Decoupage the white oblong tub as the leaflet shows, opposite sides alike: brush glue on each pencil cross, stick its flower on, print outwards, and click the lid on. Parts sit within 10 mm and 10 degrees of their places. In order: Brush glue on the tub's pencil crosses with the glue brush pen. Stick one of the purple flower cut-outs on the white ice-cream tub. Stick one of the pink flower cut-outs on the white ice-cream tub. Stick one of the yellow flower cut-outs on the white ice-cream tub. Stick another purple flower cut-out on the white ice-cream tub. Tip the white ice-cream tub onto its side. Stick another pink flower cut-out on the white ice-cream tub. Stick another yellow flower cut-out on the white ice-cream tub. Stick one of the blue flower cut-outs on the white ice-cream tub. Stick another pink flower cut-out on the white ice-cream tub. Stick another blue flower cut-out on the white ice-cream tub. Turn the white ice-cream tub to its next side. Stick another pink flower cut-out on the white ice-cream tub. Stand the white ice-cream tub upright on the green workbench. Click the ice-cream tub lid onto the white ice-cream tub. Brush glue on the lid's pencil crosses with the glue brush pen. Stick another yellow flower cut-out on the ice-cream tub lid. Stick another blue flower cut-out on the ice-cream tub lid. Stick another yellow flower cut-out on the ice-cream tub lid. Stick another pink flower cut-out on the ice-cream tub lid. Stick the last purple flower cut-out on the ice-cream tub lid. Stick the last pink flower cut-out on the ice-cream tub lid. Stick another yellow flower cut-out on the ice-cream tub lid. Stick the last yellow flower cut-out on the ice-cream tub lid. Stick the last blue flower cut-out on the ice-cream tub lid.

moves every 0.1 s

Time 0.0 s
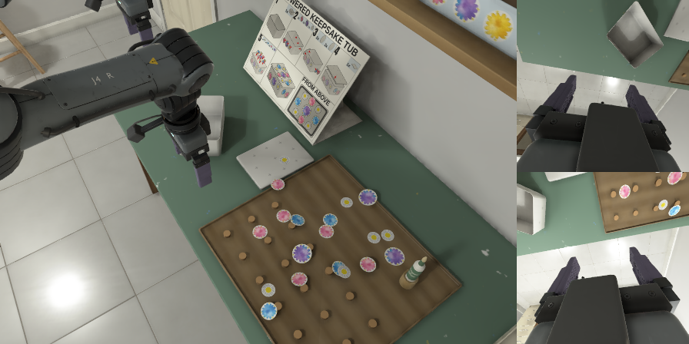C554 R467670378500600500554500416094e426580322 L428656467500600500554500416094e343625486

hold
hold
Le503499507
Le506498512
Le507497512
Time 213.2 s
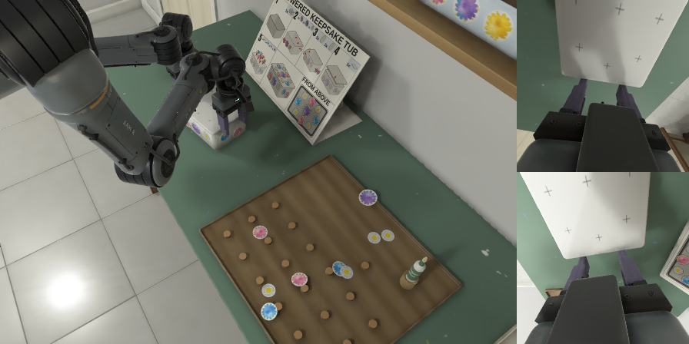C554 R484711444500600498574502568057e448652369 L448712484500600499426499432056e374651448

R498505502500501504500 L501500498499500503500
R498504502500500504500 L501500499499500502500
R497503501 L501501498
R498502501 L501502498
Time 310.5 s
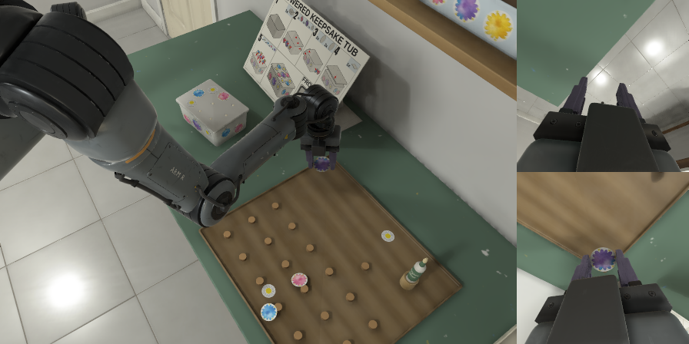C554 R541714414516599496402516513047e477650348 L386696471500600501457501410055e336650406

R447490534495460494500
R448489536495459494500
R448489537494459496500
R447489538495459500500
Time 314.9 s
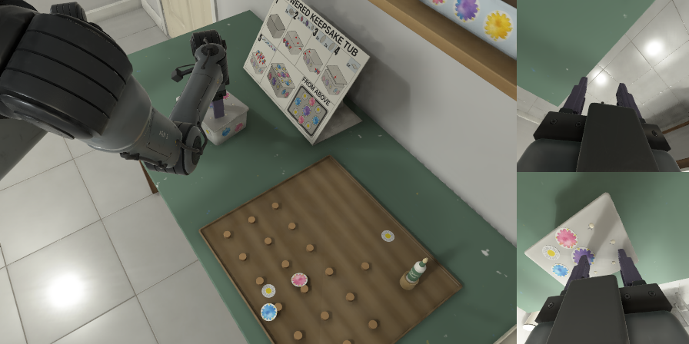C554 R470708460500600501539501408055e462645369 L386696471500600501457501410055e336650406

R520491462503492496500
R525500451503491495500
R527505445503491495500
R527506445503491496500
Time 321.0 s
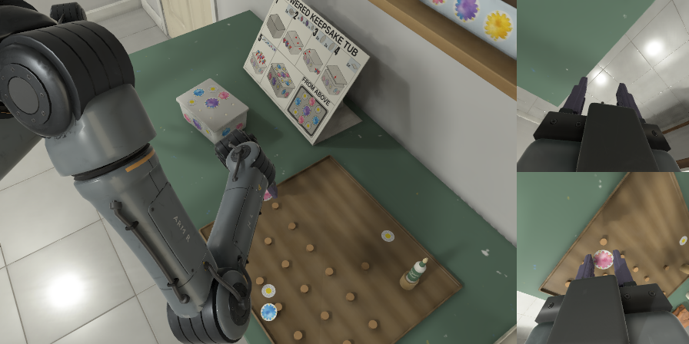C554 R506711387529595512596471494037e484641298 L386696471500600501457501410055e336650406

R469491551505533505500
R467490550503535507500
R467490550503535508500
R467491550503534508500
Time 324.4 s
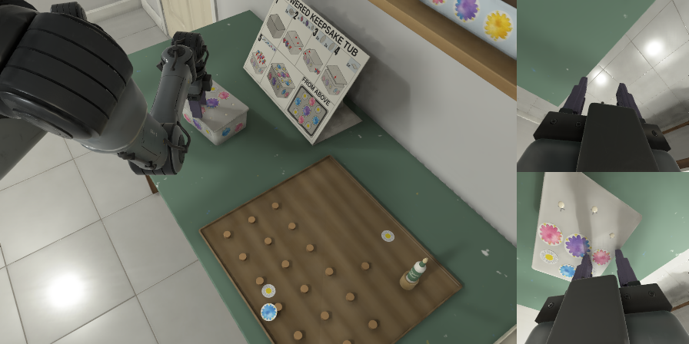C554 R458709460500600500487500401045e454646369 L386696471500600501457501410055e336650406

R498504481
R499506494
R500504501
R500502501
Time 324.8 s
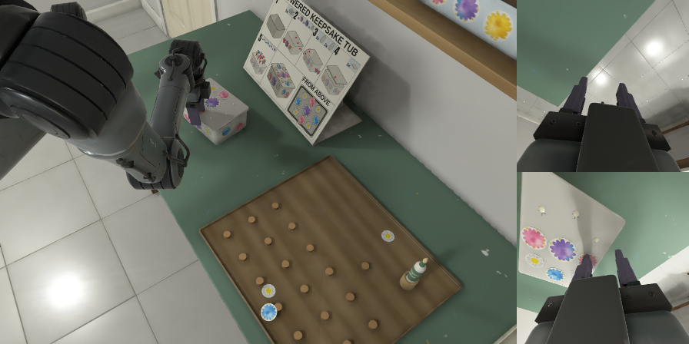C554 R457711454500600500487500401045e454648364 L386696471500600501457501410055e336650406

R499498499
R501492498
R511485493
R523482485500501500500
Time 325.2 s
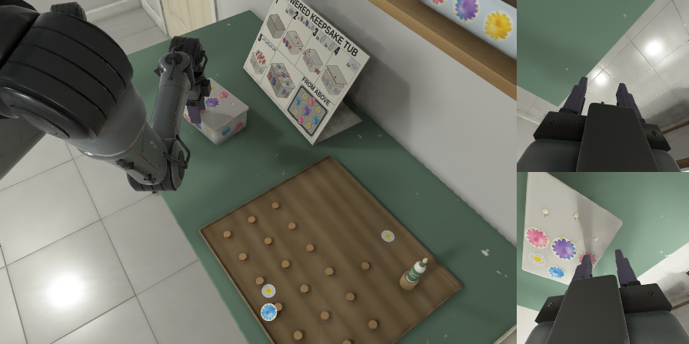C554 R459707453500600500487500401045e455649362 L386696471500600501457501410055e336650406

R536490475
R547501468500501500500
R551506465
R552505465500501500500
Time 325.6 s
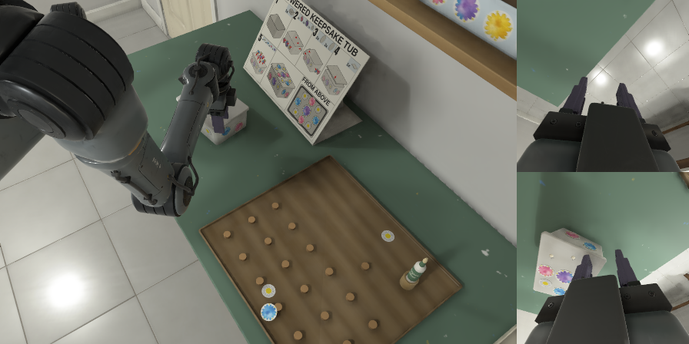C554 R478706440500600500486500401045e459652351 L386696471500600501457501410055e336650406

R552505465
R551506465499501500500
R551505465
R551505465500501499500
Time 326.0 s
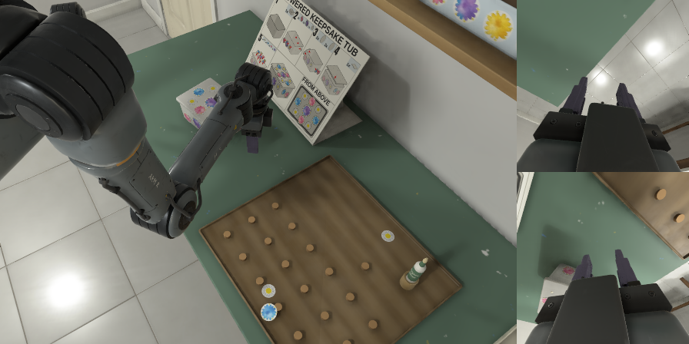C554 R501708424499600500485500401045e460653343 L386696471500600501457501410055e336650406

R552505465500502499500
R552505465
R552505466
R551505465500501500500
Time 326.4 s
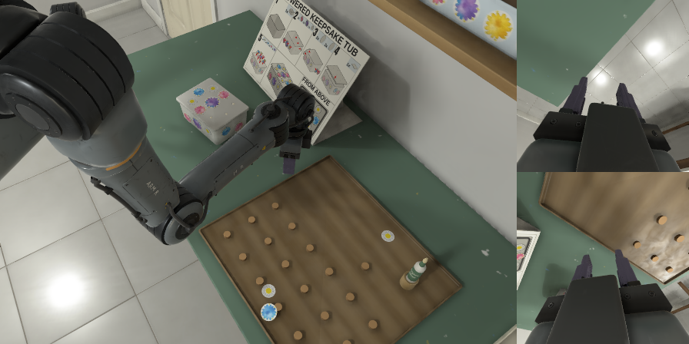C554 R525710408500600500483500401045e463653342 L386696471500600501457501410055e336650406

R551505464
R551505465499501499500
R552505465499501499500
R552505465500501500500
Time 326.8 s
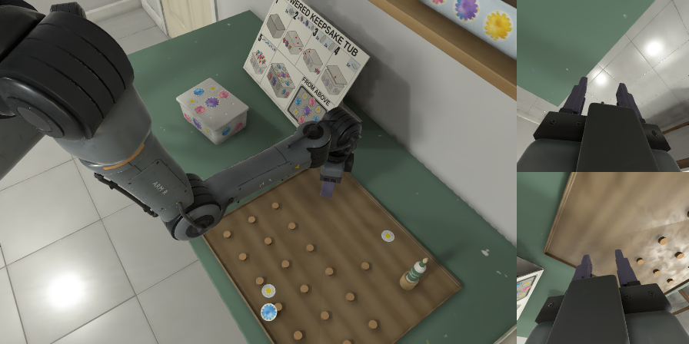C554 R545712394500600500481500402045e472652343 L386696471500600501457501410055e336650406

R551504465500501500500
R552504465500501499500
R551505465500502499500e541485495
R548506467e543482493
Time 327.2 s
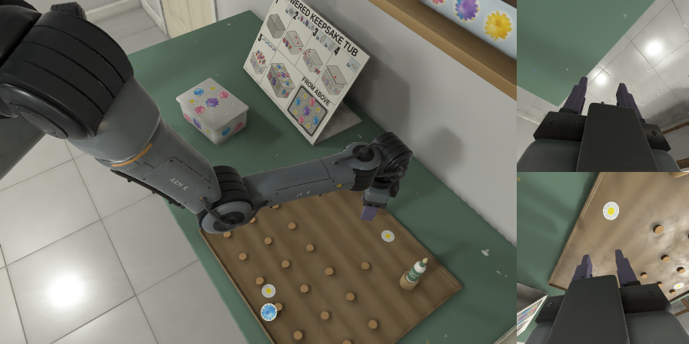C554 R571715376499600500479500402045e488646343 L386696471500600501457501410055e336650406

R538511474
R525517483
R511512492
R503504497
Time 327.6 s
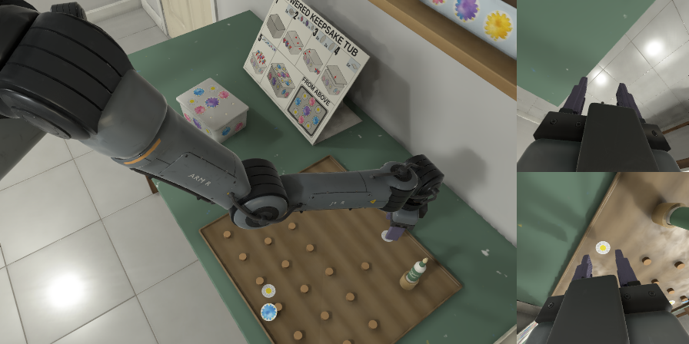C554 R583720368500600500479500402045e501640341 L386696471500600501457501410055e336650406

hold
hold
R489510502499501500497
R482518503
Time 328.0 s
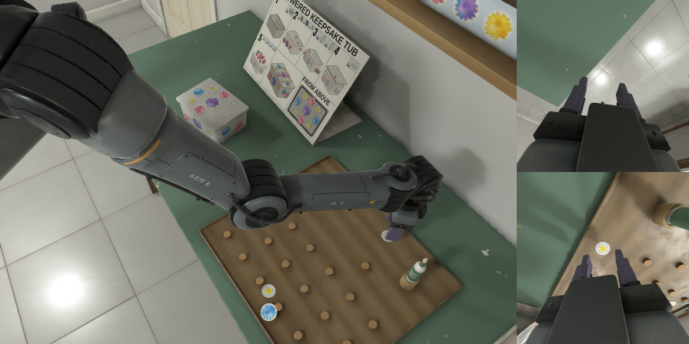C554 R582722368500600500478500402045e499641341 L387696471500600501457501410055e336650406

R495518501
R514513498
R516510498
R505512499
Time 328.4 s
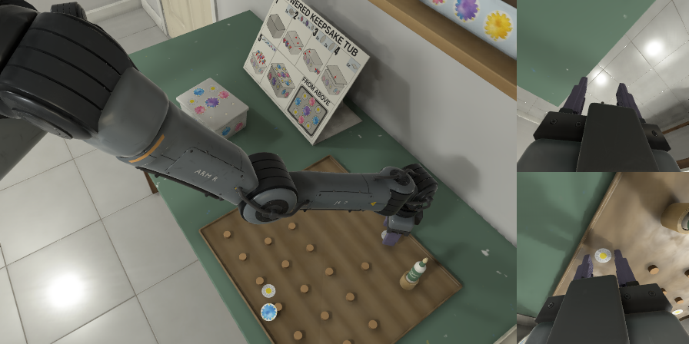C554 R584729368500600499478499402042e505637343 L387696471501600501457501410055e336650406

R497510500
hold
hold
R498503500500500500500
hold
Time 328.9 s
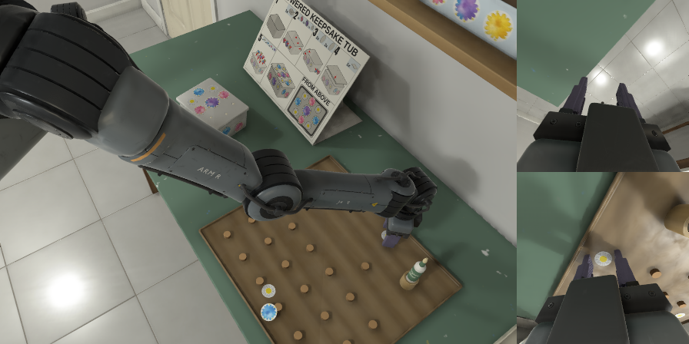C554 R583730368500600500478500402042e506636343 L386696471500600501457501410055e336650406

R498503500500500500486
hold
hold
hold
hold
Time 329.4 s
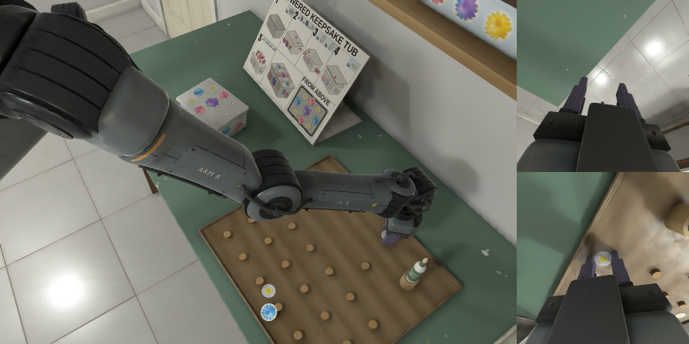C554 R583730368500600500478500402031e506636343 L386696471500600501457501410055e336650406

R499503500
hold
hold
R499493501
R497483503500499500500
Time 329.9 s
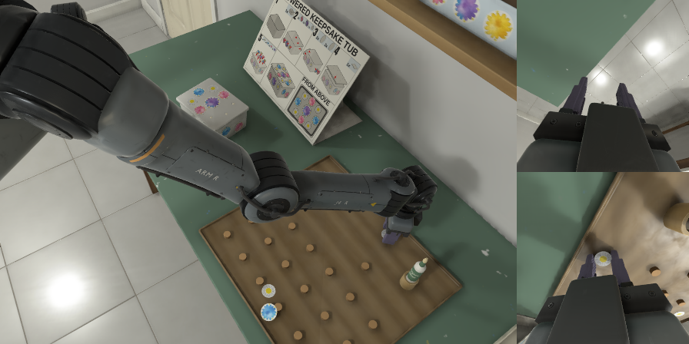C554 R583728368500600500478500402031e505637343 L386696471500600501457501410055e336650406

R488477512499494498500
R477478524499487497500
R465486536499482496500
R460492544499479495500
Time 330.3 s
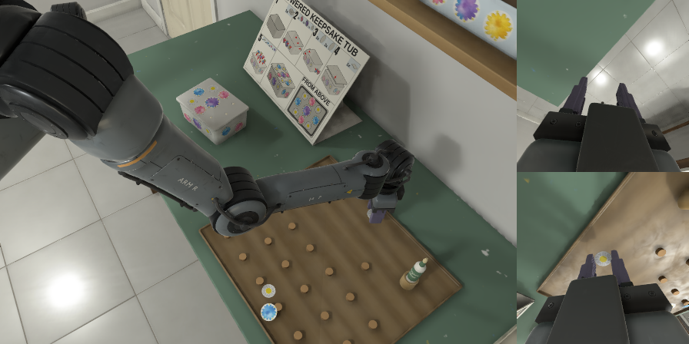C554 R574720378505600499495499400031e491645341 L386696471500600501457501410055e336650406

R457494546499477494500
R457494547500477494500
R457494546500477495500
R457493546499477495500
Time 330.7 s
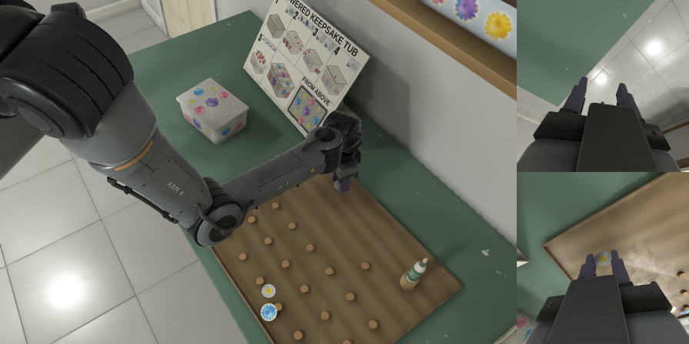C554 R552717401515599502534496406031e480650339 L386696471500600501457501410055e336650406

R457492546499478495500
R457491546500478495500
R457491545499477497500
R456490544498477500500
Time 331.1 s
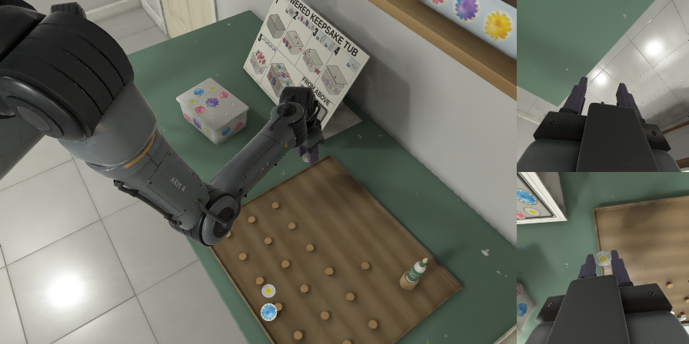C554 R533713421520598506564491424031e478651339 L386696471500600501457501410055e336650406

R455488544497477502500
R454488544496476504500
R454487542496476505500
R454486542496477505500
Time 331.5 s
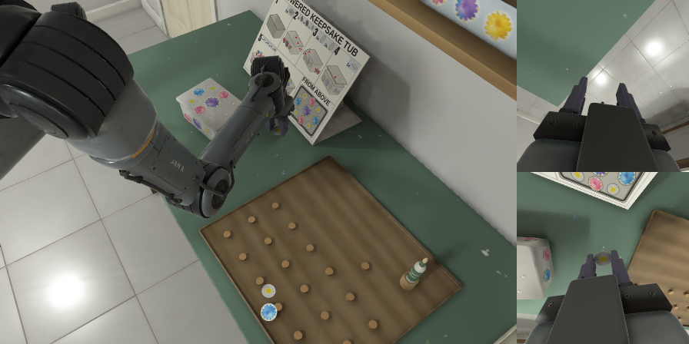C554 R512707441512599506588492453031e475649352 L386696471500600501457501410055e336650406

R454486542496477505500
R454485541496477505500
R454484541496477504500
R456486539496478504500
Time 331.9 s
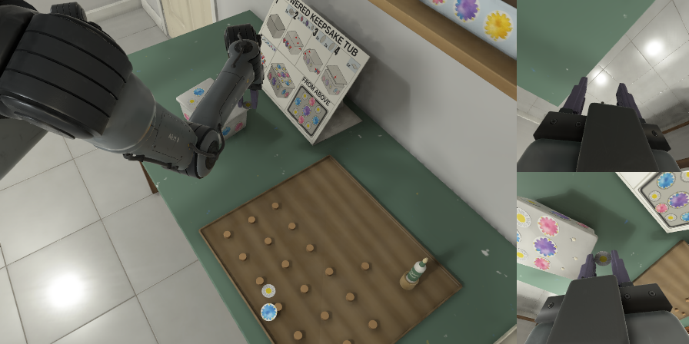C554 R491701459504600503599496487031e470644369 L386696471500600501457501410055e336650406

R464493532497481504500
R474501523498486503500
R486503511499493501500
hold
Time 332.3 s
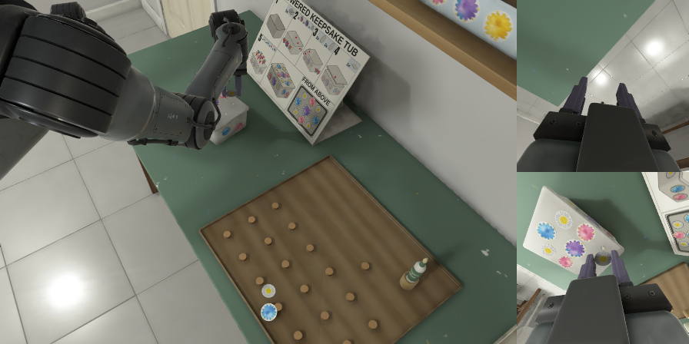C554 R482700468501600500600499505031e468637381 L386696471500600501457501410055e336650406

R500500500
hold
hold
hold
R500513502
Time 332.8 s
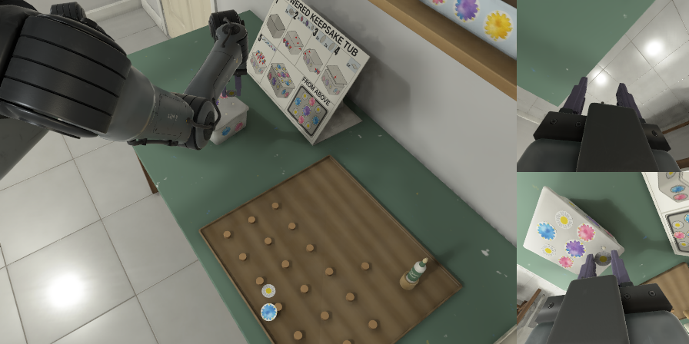C554 R482701468500600500600500505031e468637381 L386696471500600501457501410055e336650406

R500525504
R500523503
R500516501
R500508500
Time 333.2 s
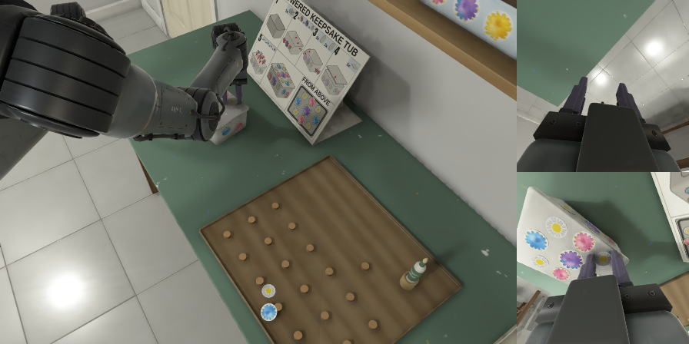C554 R482710469500600500600500505031e470635383 L386696471500600501457501410055e336650406

hold
hold
R500500500500500501515
R500500500500500501511
R500500500500500500500
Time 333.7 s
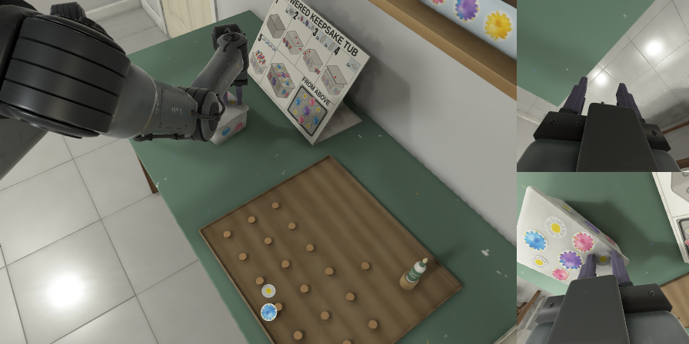C554 R482710469500600500600500505031e470635383 L386696471500600501457501410055e336650406

hold
hold
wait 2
R500498500
R507498500
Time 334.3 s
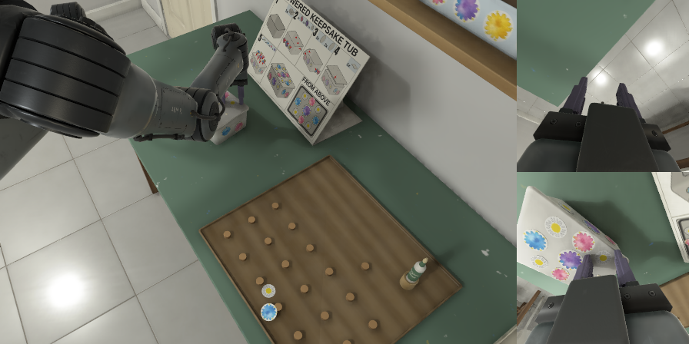C554 R482710469500600500600500505042e470635383 L386696471500600501457501410055e336650406

R519499500
R521501500
R511504501
R502505500
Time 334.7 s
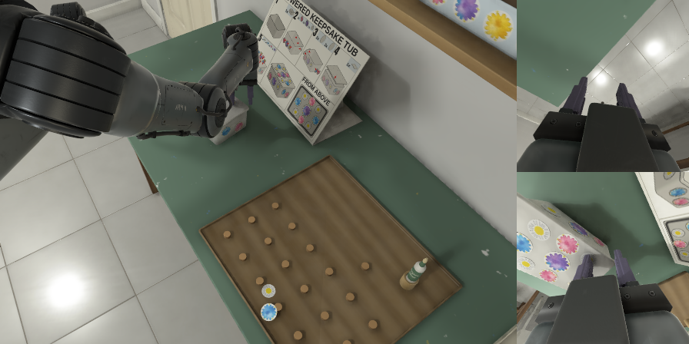C554 R488710469500600500600500505042e474633384 L387696471500600501457501410055e336650406

hold
R499500499e503499501
R499496500e502500500
R500486500e498503498
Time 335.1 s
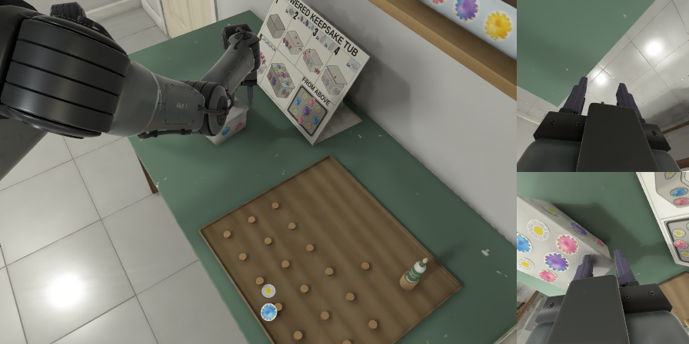C554 R488710469500600500600500505042e474633384 L386696471500600501457501410055e336650406

R500474500
R500468500
R500467500
R500475500
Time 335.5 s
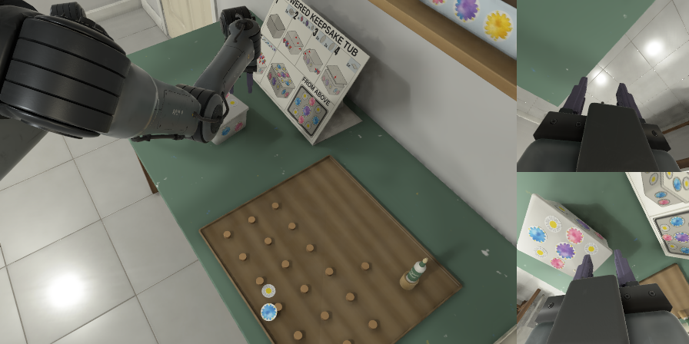C554 R488697469500600501600500505042e471635383 L386696471500600501457501410055e336650406

R500489500
hold
hold
hold
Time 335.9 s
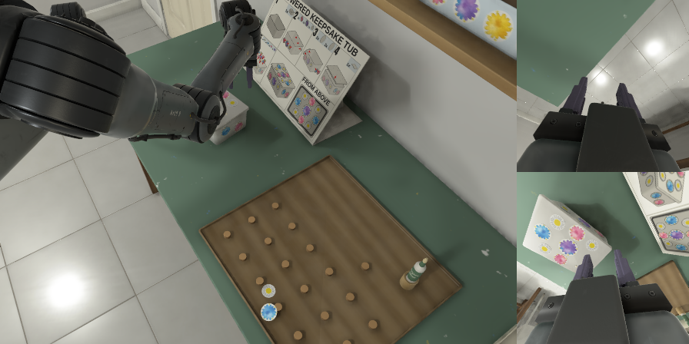C554 R488694469500600500600500505042e471635383 L386696471500600501457501410055e336650406

B499503495
B496511482
B493521464
B492530450
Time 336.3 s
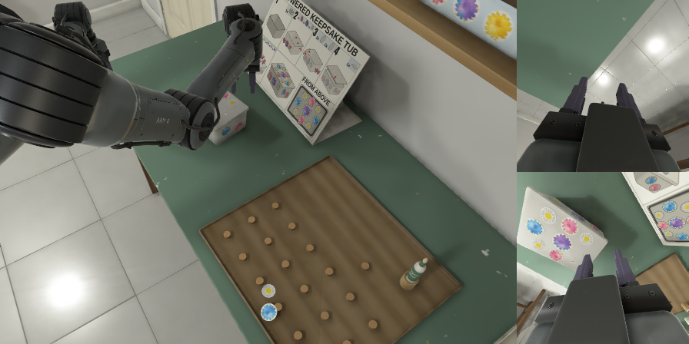C554 R491694462500600500600500497042e468635379 L389696472500600501450501413055e334650410

B491535444
B491533446
B492527455
B494518470
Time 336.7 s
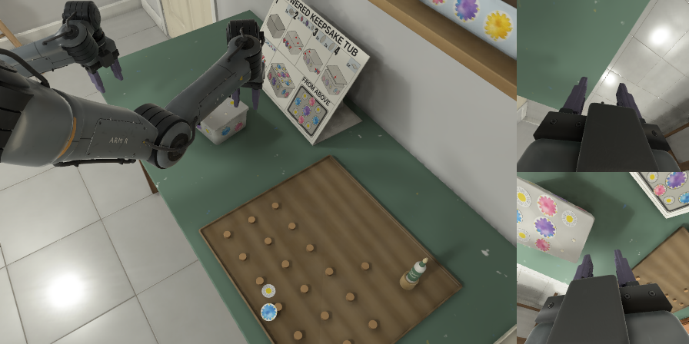C554 R493694449500600500599500483042e457635369 L394696473500600500439500421055e331650421

B498507488
hold
hold
hold
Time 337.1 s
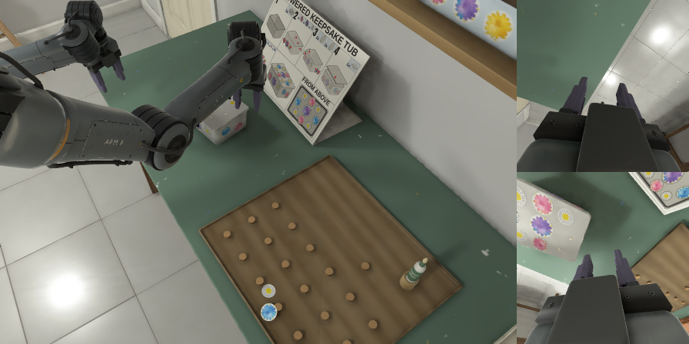C554 R494694447500600500598500481042e456635368 L395696474501600500437501422055e331650423

hold
hold
hold
R502493490504512498500
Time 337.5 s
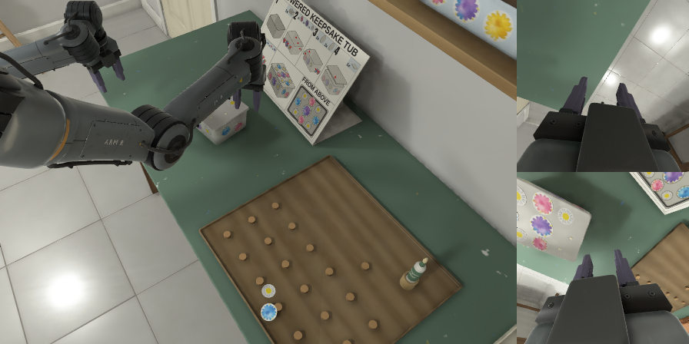C554 R494694447500600500598500481042e456635368 L395696473500600500437501422055e331650423

R505489477509525495500
R507501461510530494500
R509513450511532494500
R511518445512533494500
